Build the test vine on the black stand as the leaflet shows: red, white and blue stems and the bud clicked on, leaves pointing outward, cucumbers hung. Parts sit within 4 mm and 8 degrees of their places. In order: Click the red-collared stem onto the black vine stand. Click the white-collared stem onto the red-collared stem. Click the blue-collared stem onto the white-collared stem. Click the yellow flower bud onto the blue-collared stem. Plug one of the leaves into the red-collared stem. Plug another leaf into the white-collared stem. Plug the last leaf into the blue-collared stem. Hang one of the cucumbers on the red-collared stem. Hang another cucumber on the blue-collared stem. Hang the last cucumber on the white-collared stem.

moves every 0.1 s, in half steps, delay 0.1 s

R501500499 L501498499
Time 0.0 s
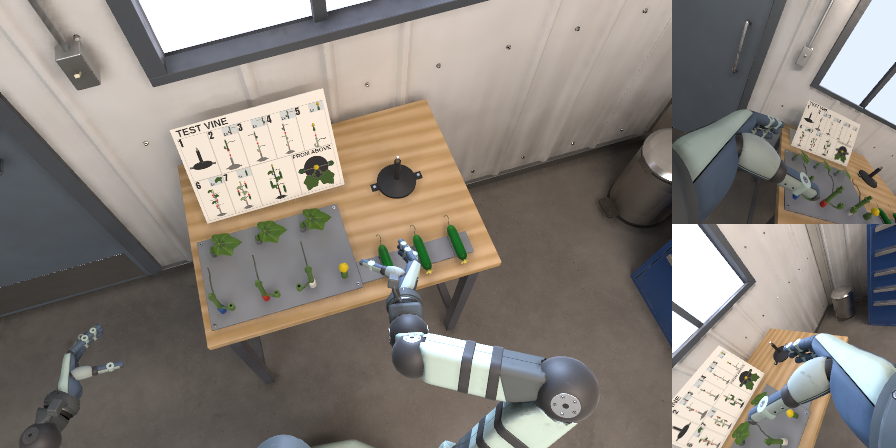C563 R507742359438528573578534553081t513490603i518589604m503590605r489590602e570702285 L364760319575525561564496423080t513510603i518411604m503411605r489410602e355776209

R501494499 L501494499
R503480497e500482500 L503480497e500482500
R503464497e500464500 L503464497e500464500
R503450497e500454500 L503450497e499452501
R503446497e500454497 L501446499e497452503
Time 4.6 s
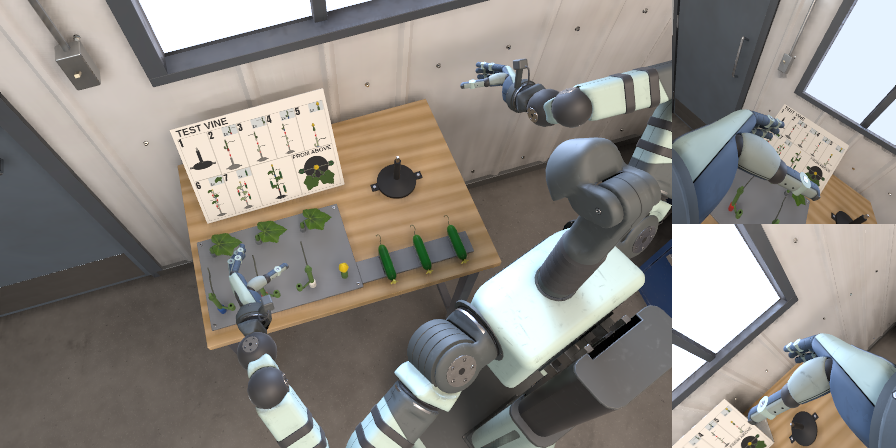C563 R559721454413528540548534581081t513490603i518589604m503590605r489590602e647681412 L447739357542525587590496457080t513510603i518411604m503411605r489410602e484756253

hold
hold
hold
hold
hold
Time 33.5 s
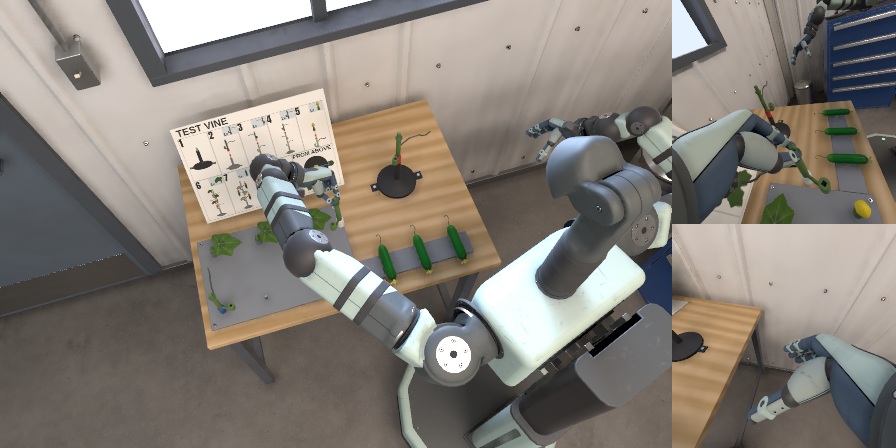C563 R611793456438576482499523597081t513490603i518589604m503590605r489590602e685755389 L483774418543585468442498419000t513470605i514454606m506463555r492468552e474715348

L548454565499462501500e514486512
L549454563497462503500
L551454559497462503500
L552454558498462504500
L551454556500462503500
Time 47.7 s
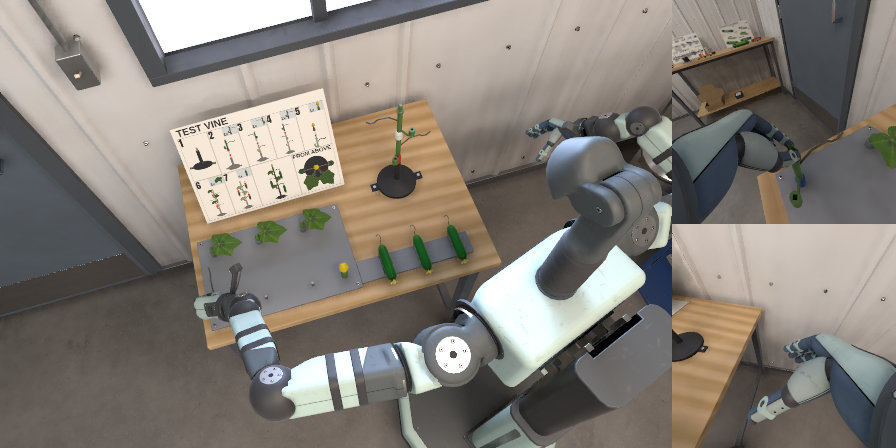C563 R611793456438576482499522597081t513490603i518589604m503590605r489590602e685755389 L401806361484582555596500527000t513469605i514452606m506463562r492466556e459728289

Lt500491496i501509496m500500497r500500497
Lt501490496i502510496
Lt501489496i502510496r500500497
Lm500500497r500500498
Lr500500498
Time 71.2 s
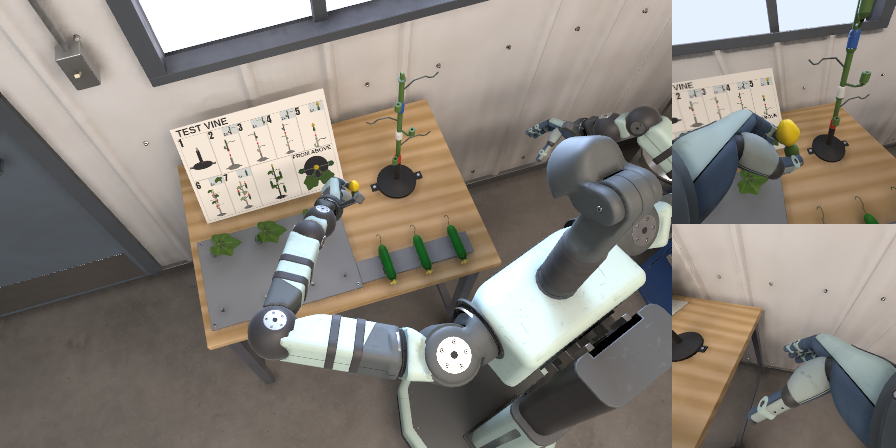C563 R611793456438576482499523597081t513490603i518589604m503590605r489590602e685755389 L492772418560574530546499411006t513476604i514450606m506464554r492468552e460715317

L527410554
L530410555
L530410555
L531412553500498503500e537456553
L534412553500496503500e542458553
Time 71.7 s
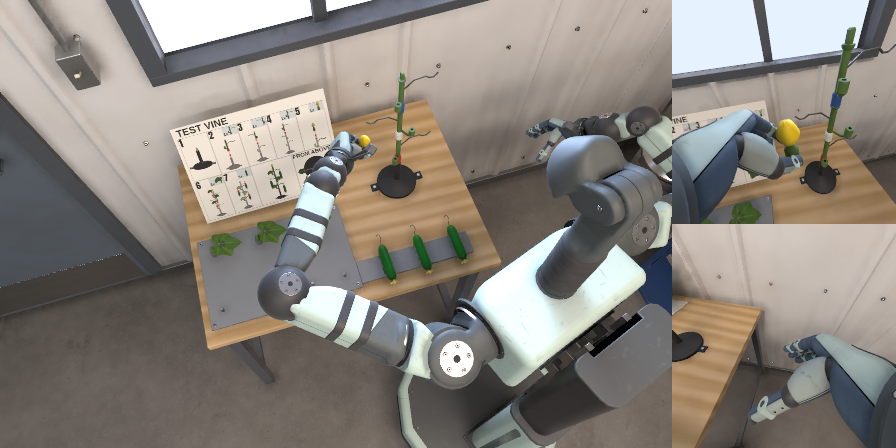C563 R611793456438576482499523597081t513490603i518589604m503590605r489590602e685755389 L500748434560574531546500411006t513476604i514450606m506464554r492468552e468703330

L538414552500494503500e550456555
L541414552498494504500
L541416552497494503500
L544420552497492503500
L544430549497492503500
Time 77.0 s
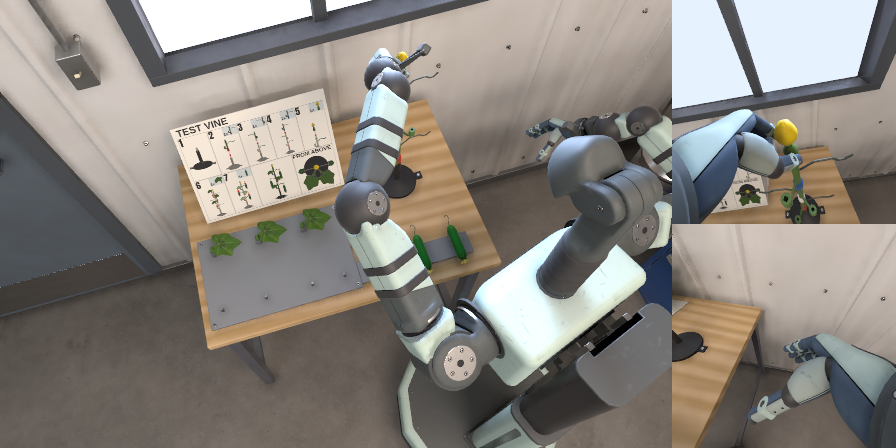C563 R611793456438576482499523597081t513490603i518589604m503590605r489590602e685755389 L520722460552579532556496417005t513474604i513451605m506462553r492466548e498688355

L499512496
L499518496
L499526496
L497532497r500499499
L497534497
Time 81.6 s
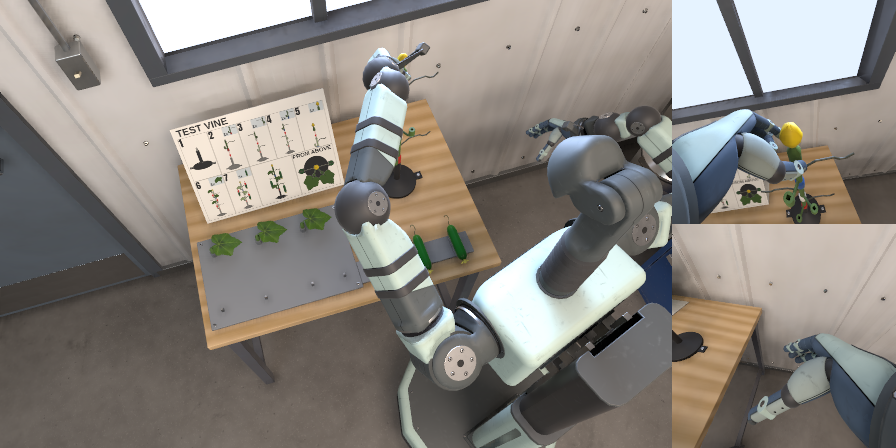C563 R611793456438576482499523597081t513490603i518589604m503590605r489590602e685755389 L517719459552579532556497417021t513484604i513438606m505463562r492466555e497687353

L474458481
L475460482
L481470485
L488480490
hold
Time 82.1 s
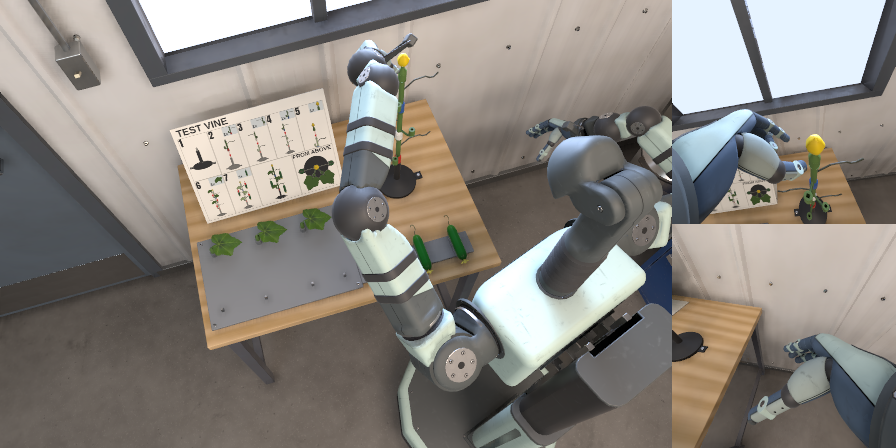C563 R611793456438576482499523597081t513490603i518589604m503590605r489590602e685755389 L512711455552579532556497417020t513484604i513438605m505463562r492466555e497683350

L499498496
hold
hold
B501502499
B506509495
L499498496 B514521487
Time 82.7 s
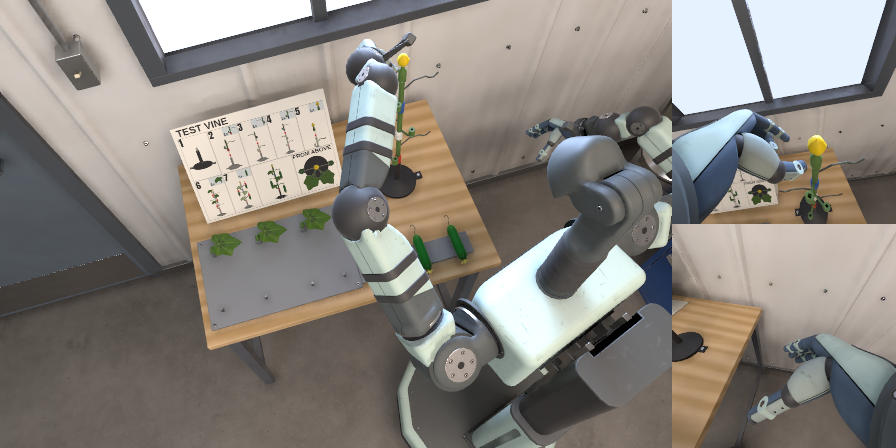C563 R611793456438576482500523597081t513490603i518589604m503590605r489590602e684755389 L512710456552579531555497417020t513484604i513438605m505463562r492466555e496683350

B523533479
B529543473
B533548470
B534549469
B531544472
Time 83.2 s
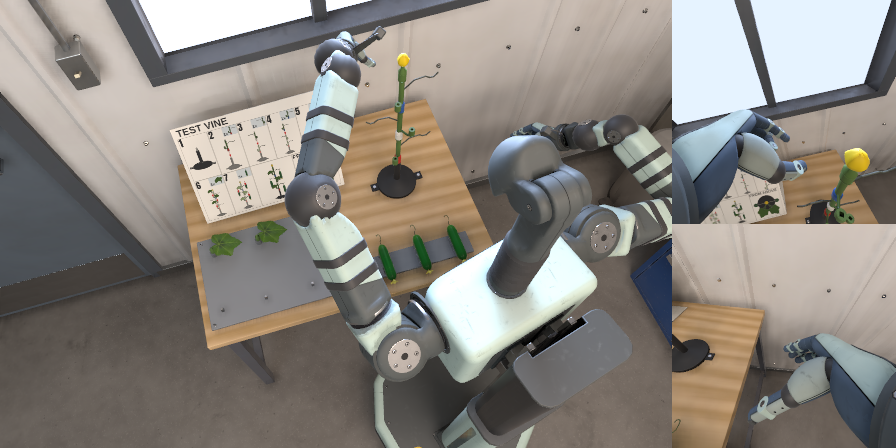C563 R596793453437577488509522597081t513490603i518589604m503590605r489590602e664755380 L497711463555579526547496412020t513484604i513438605m505463562r492466555e473683359

B526537476
R507500496500500500500 B518526483
B509514491
hold
hold
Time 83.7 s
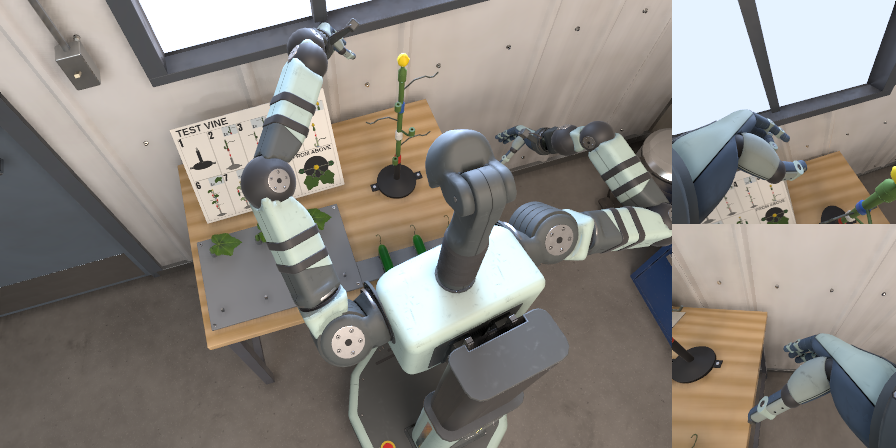C563 R589793452436577492514522596081t513490603i518589604m503590605r489590602e652756375 L490710467556579523543496410020t513484604i513438605m505463562r492466555e461683365

R504500499
hold
hold
hold
L497498494
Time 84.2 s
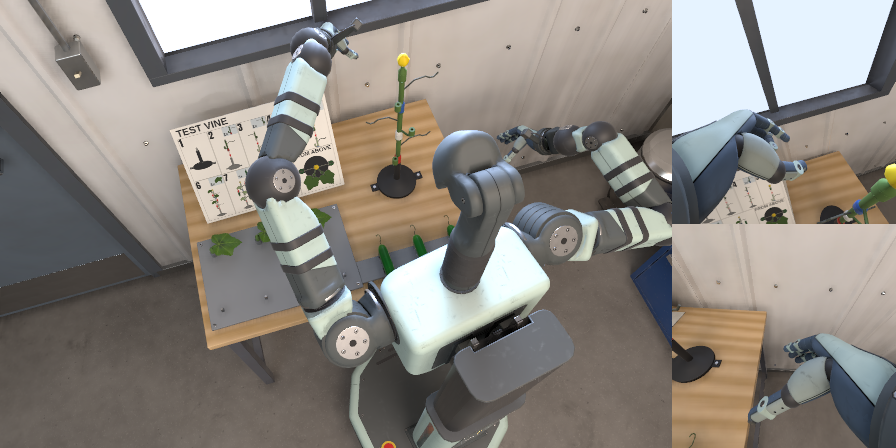C563 R589793453436577491514523596081t513490603i518589604m503590605r489590602e652755376 L491711467556579523543496410020t513484604i513438605m505463562r492466555e461683365

L503498494500500500500
L502498496
hold
Lt500498500i500502500
L493504496503502497500t500495500i500505500
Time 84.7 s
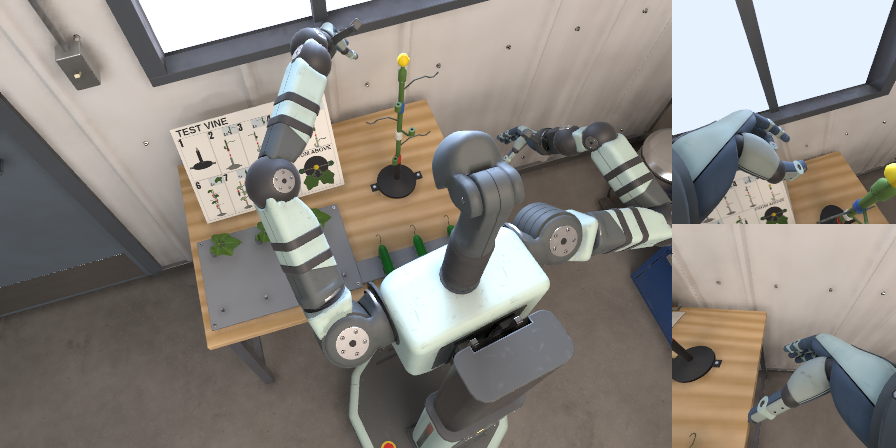C563 R590793453436577491514523596081t513490603i518589604m503590605r489590602e652755376 L491710467556579523543496410020t513484604i513438605m505463562r492466555e461683365

L483512494503502494500
L466526493506506489500t500499500i500501500
L449540493509510483500t500494499i500506499r500500499
L432556490512512478500t499499500i499502500r500500501
L423566485513514476500t500497499i500504499r499500500
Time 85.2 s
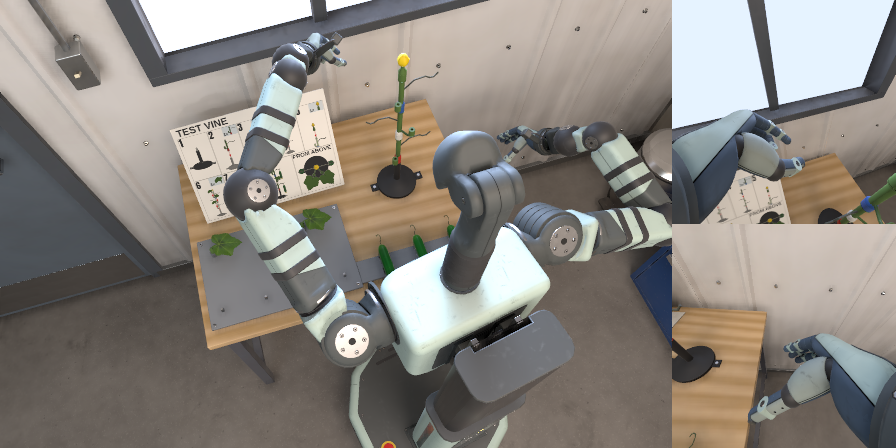C563 R590793453436577491514523596081t513490603i518589604m503590605r489590602e652755376 L482719466566571524536497407011t513477604i513445605m505463562r492466555e446692362

L418570481516514476500t500501500i500499500r500500501
L419572478516510476500i500499500
L420572474518508478500
L422572470517506481500
L423572466517502481500
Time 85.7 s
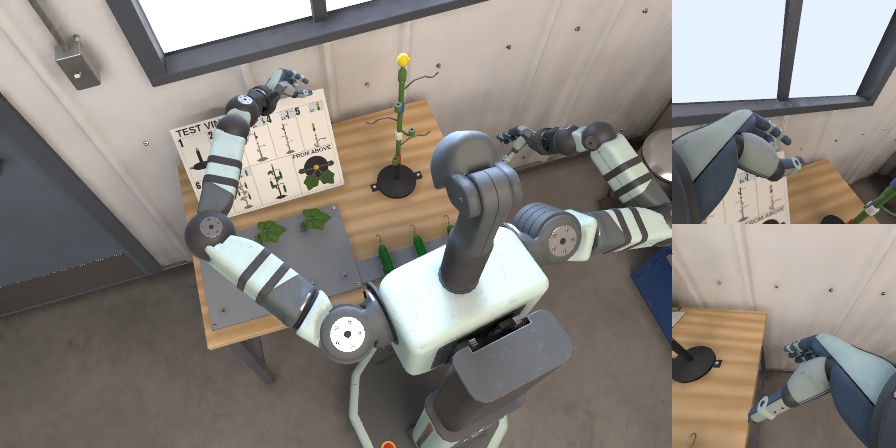C563 R590793453436577491514523596081t513490603i518589604m503590605r489590602e652755376 L461738461581553526528505404012t513478604i513444605m505463562r492466556e426713352

L423572463516498482500
L425572458516496482500
L428572456516492485500
L430572453514490486500
L431570450514486486500
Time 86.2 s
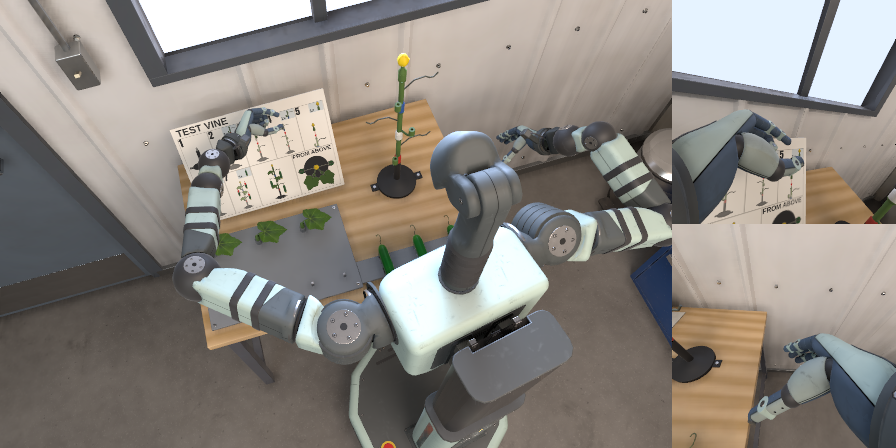C563 R590793453436577491514523596081t513490603i518589604m503590605r489590602e652755376 L442756451586536537534514407012t513478604i513444605m505463562r492466556e418731340

L432572446513484488500
L438570443512480489500e492560445
L441570440510478490500
L441570438510474490500
L444568435509472492500
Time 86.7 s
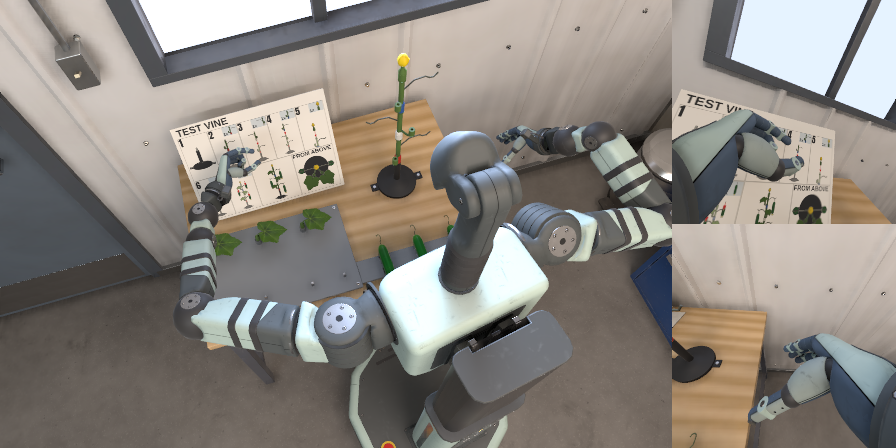C563 R590793452436577491514522596081t513490603i518589604m503590605r489590602e652755376 L425775437580523556552519417012t513478604i513444605m505463562r492466556e416745326

L447568432506470492500
L449566432503466494500
L452564432502464496500
L458560432502464496500
L462558434499464496500
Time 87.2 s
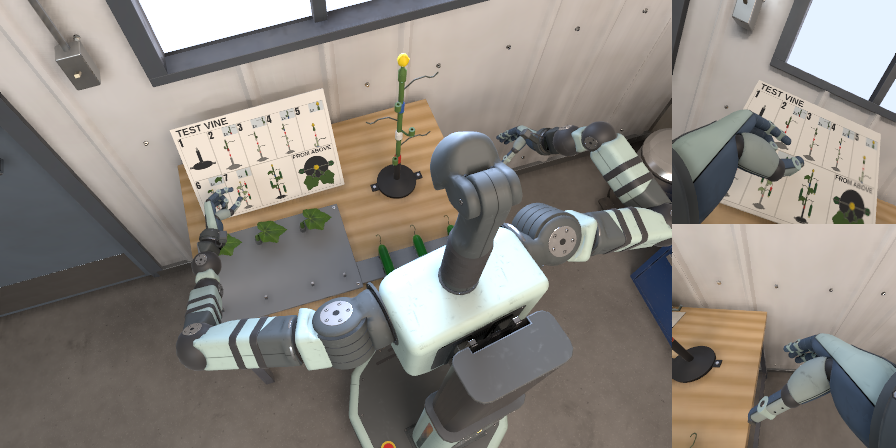C563 R590793452436577491514522596081t513490603i518589604m503590605r489590602e652755376 L411792420560518578576519437012t513478604i513444605m505463562r492466556e417752313

L465556437497464497500
L468552440496462498500
L472550444494464500500
L474548447492464500500
L477546450492464500500
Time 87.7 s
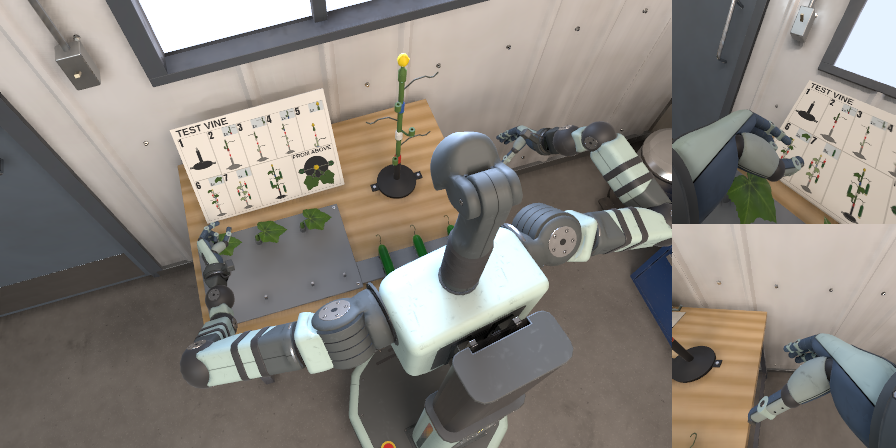C563 R590793452436577491514522596081t513490603i518589604m503590605r489590602e652755376 L402806405532522592592515464012t513478604i513444605m505463562r492466556e418755307

L479542451490464501500
L481540454489464503500
L483540459487464501500
L484540463487464501500
L485538470487466501500e510524502
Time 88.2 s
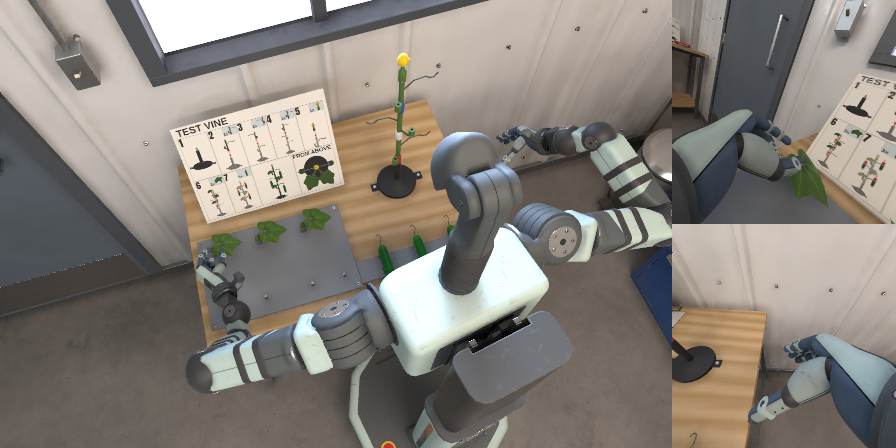C563 R590793452436577491514522596081t513490603i518589604m503590605r489590602e652755376 L396817394501532595599514495012t513478604i513444605m505463562r492466556e420759306

L488534478487472501500
L489528488490476501500
L490518496493484501500
L496510498496490501500
L497502500
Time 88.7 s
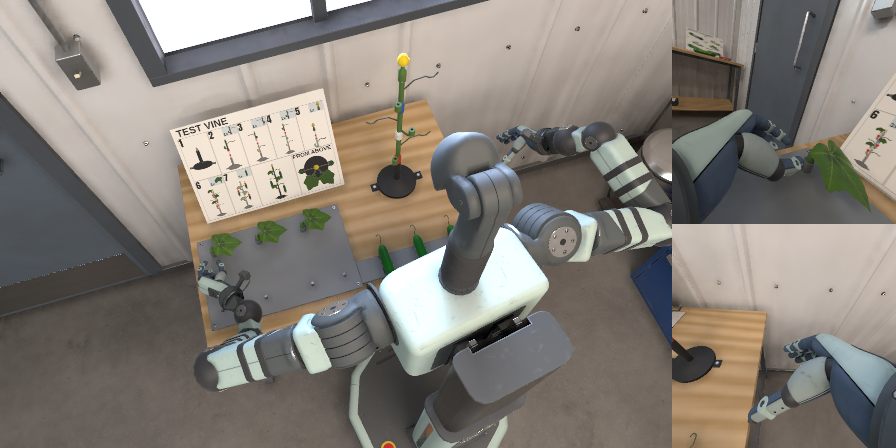C563 R590793453436577491514522596081t513490603i518589604m503590605r489590602e652755376 L392824390483539590598516512012t513478604i513444605m505463562r492466556e422764308

L500500500
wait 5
L503498500
hold
hold
hold
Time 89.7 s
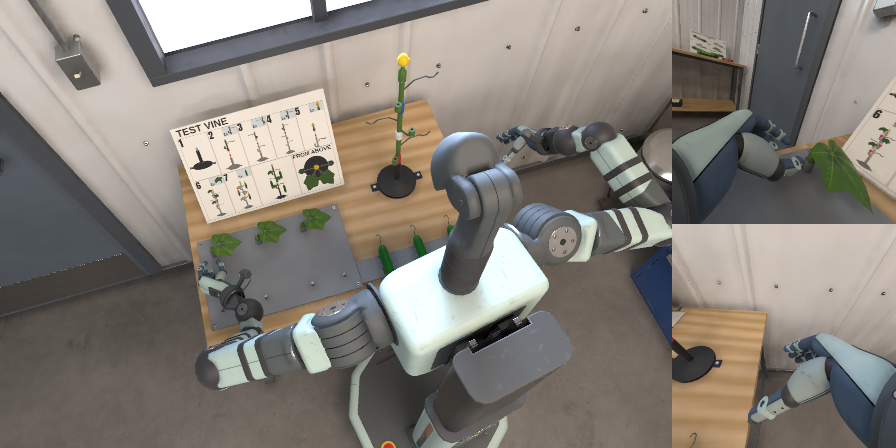C563 R590793452436577491514523596081t513490603i518589604m503590605r489590602e652755376 L393824391482539590598516512012t513478604i513444605m505463562r492466556e422764308

L500502506
L500504511
L498508521499500501500
L495510527
L495512530
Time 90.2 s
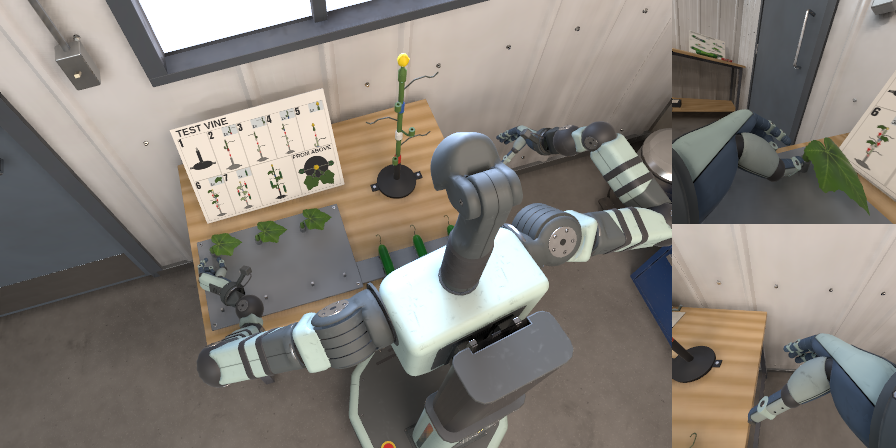C563 R590793452436577491514522596081t513490603i518589604m503590605r489590602e652755376 L392826395482540590598516512012t513478604i513444605m505463562r492466556e423766312

L495510527
L497510523
L497508520
L498506513
L498502507
